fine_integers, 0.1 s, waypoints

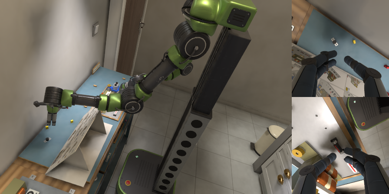R 369 -22 57, 14 14 -98, -90 44 -7, 18, tips 0 -18 145, 12 17 147, -12 17 147. L 621 364 145, 10 7 -99, 46 -89 -2, 17, tips 0 17 145, 12 -16 147, -12 -16 147. Base. Camera 132 1035 1021, 6 -78 -62, -95 -24 21
36899,-2197,5730,-15669,24988,623,1796,0,-1798,14549,1152,1701,14666,-1152,1714,14678,62100,36433,14485,-30011,-7340,-1704,1663,0,1747,14549,1151,-1618,14693,-1151,-1633,14690,0,0,0

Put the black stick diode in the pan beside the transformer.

36848,-2201,5749,-15666,24989,635,1851,0,-1846,14544,1152,1730,14662,-1151,1726,14673,63631,40019,9996,-26398,-15773,180,1656,0,1664,14529,1152,-1534,14616,-1152,-1572,14675,42,-14,-3
